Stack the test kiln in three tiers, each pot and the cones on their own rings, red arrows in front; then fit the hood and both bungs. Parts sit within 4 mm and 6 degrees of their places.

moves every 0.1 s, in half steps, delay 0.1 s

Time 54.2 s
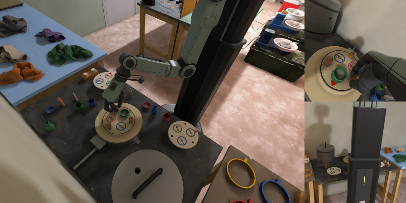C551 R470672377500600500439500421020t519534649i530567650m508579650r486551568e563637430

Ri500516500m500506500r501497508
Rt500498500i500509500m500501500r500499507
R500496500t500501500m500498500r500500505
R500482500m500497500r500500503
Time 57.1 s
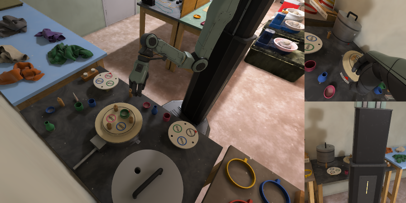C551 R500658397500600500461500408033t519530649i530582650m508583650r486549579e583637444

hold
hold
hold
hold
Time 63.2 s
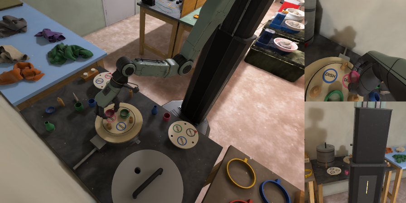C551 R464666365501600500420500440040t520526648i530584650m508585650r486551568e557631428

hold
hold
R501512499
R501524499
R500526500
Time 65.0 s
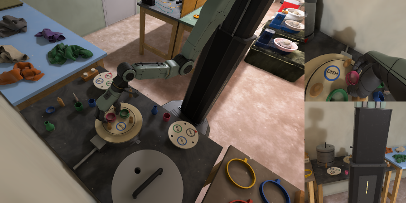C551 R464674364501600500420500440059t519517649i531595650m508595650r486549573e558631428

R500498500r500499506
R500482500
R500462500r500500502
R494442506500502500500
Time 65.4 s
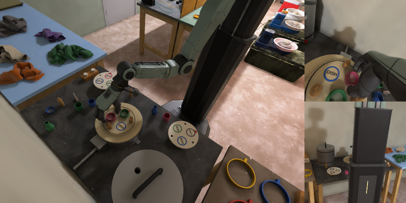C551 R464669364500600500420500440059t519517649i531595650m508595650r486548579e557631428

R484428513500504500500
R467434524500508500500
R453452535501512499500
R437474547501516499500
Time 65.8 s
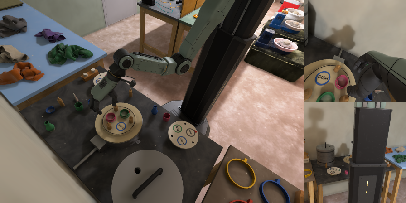C551 R457656369500600500417500445059t519517649i531595650m508595650r486548579e551628427

R425494557500520500500
R423506559500522500500
R432516553501518501500
R449532539501514501500
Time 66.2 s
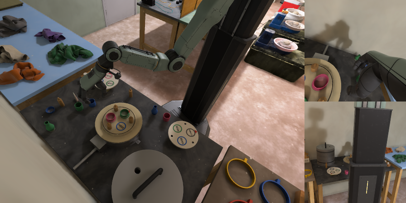C551 R441657382501600500409501458059t519517649i531595650m508595650r486548579e542625428

R466546528501510501500
R483546514500506503500
R494536503
R500520500
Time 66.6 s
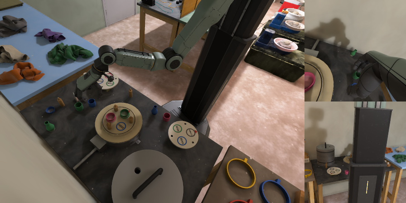C551 R436666386500600500407500463059t519517649i531595650m508595650r486548579e541625429

hold
hold
hold
B503500496
B513500485
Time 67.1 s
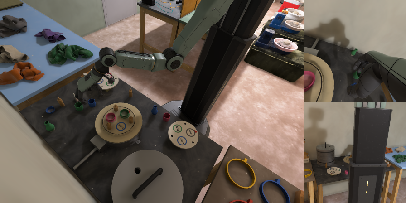C551 R436666386500600500407500462059t519517649i531595650m508595650r486548579e541625429

B527499470
R494506500 B537499458
R492508500 B541498453
B540498454
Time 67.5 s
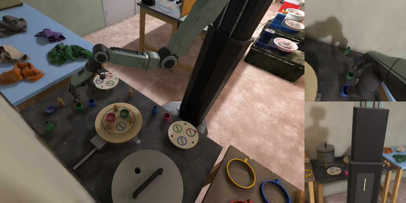C551 R419666396500600500404500472059t519517649i531595650m508595650r486548579e526625429

B533499463
B521499477
R506496499 B509500492
R505496496 B507500509
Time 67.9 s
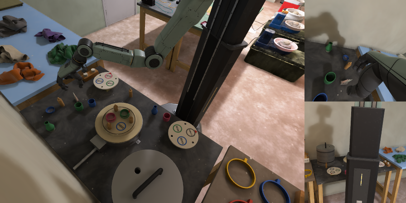C551 R402667409500600500402500482059t519517649i531595650m508595650r486548579e515625430

B515500526
B526501538
R493506493 B532501547
R495506494 B533501547
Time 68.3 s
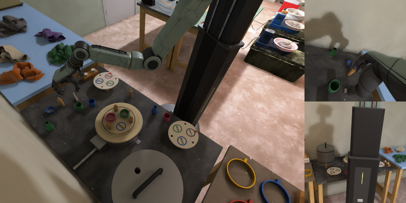C551 R400666389500600499404499473059t519517649i531595650m508595650r486548579e508625418

B529501541
B522501531
B511500516
R500498506
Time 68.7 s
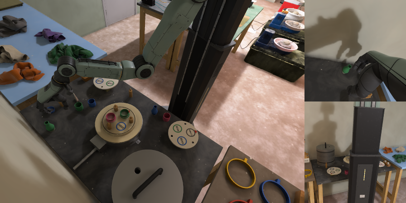C551 R397666363500600500407500462059t519517649i531595650m508595650r486548579e502625407

hold
hold
hold
hold
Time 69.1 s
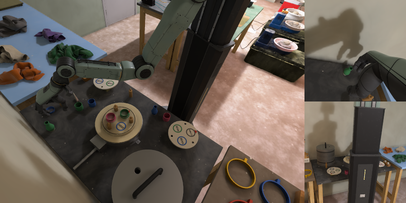C551 R397666364500600500407500462059t519517649i531595650m508595650r486548579e503625407

R497484500t500498500i500502500m500502500
R496466504500502500500t500496500i500504500m500504500
R487464513500504500500
R474472520500506500500
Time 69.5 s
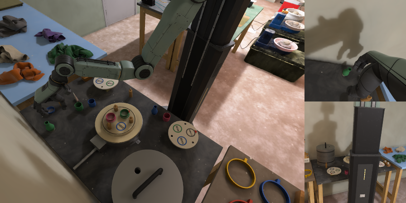C551 R396662364500600500407500463065t519515649i531598650m508598650r486548579e501624407

R457494531500512500500
R443516542500516500500
R433528552500518500500
R429534556500518500500
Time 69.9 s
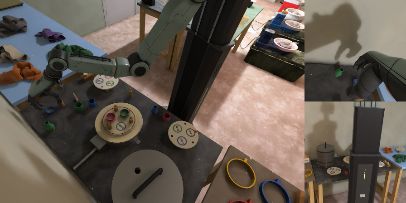C551 R385662372500600500404500472067t519513649i531599650m508599650r486548579e493619408

R430544552501518501500
R439554546501518501500
R457564534500512503500
R473568521500508503500
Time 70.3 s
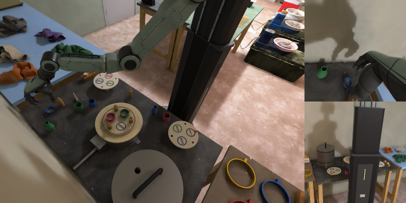C551 R371673383501600500401501485067t519513649i531599650m508599650r486548579e483612410

R487556510
R496536501
R501518499
R501506499
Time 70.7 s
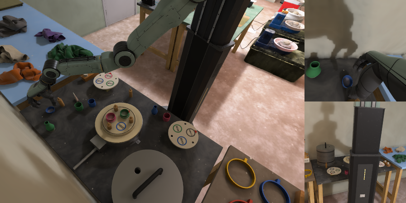C551 R368683385501600500401501488067t519513649i531599650m508599650r486548579e480610410

hold
hold
hold
hold
R501512501t500503500i500498500m500498500
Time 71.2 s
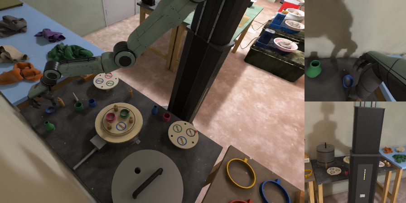C551 R368684385500600500401500488067t519513649i531599650m508599650r486548579e480610410

R503528503i500499500m500499500
R504538501t500507500i500498500m500497500r500500499
R503542500t500501500i500498500r500500501
R500534500t500503500i500498500r500500499
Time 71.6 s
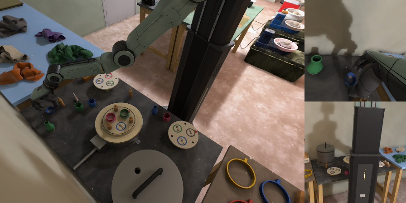C551 R369692385500600500401500488060t519518649i531597650m508597650r486548579e478608409

R500522500t500501500m500498500r500500501
R500512500t500504500i500496500m500495500
R500504500t500504500i500495500m500495500
Rt500504500i500495500m500495500
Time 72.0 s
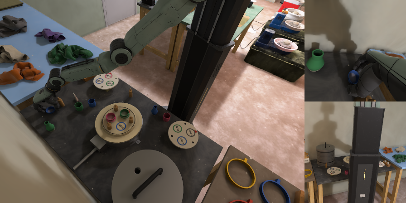C551 R369695385500600500401500488052t520521649i531593650m508592650r486548580e477606409

R500500500t500503500i500495500m500495500
Rt500503500i500494500m500495500
Rt500503500i500494500m500495500
Rt500504500i500494500m500495500
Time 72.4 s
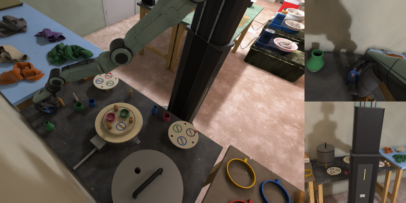C551 R369695385500600500401500488043t520525649i531586650m508586650r486548580e477606409

Rt500499500i500494500m500494500
Rt500503499i500498499m500499499r500500499
Rt500508499i500498499m500499499r500500497
R500498500t501511499m500499499r500500496
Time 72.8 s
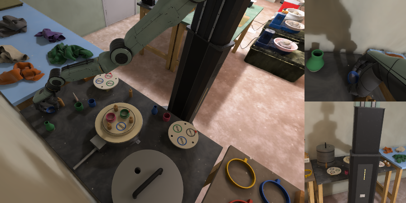C551 R369695385500600500401500488041t519524649i531584650m508584650r486548579e477606409

R500484500t501509499i499497499m500497499r500500496
R501466499i499495499m500495499r500500497
R509450494500496500500r500500497
R514440492500492500500r500500497
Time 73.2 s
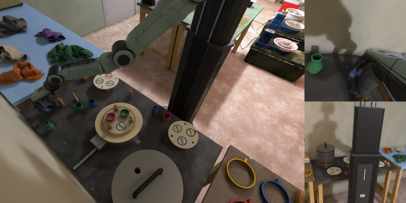C551 R369688385500600500401500487040t520526649i531584650m509584650r486548574e481610410

R523436486500488500500r500501497
R537438478500482500500r500501497
R548444469501474499500
R560456464500468497500r500501497
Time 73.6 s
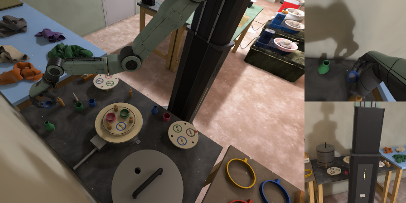C551 R377674380499600500404499473040t520525649i531584650m509584650r486549570e489617411

R567468460499466499500
R568480461499464499500
R570486462500464497500r500502499
R570488462500464497500
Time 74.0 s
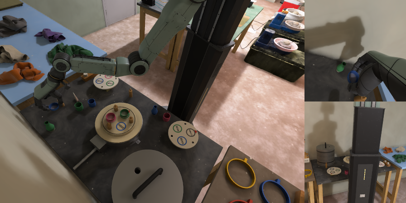C551 R392669372499600500414499449040t520525649i531584650m509584650r486551568e499623411

R571486464499464499500
R571486467499464499500
R571488470500464497500
R570488471500464497500
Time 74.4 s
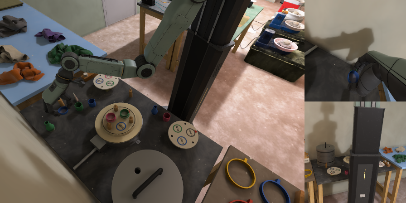C551 R408666364499600500431499427040t520525649i531584650m509584650r486552567e507627412

R571486472500464497500
R574488475500462497500
R574488478499462499500
R575488480499464499500
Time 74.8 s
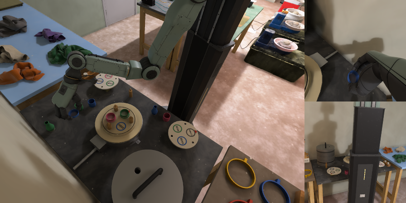C551 R424662359499600500454499411040t520525649i531584650m509584650r486552567e513630412

R575486482500464497500
R575486485500464497500
R577488487500464497500
R578488488500464497500
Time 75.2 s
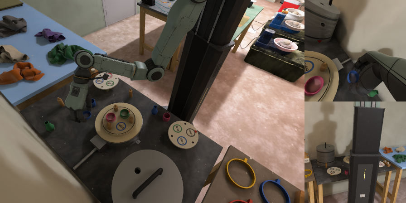C551 R441659355499600500480500402040t520525649i531584650m509584650r486552567e519632413

R578486491500464497500
R578488494500464497500
R578488494500464497500
R578488494500464497500
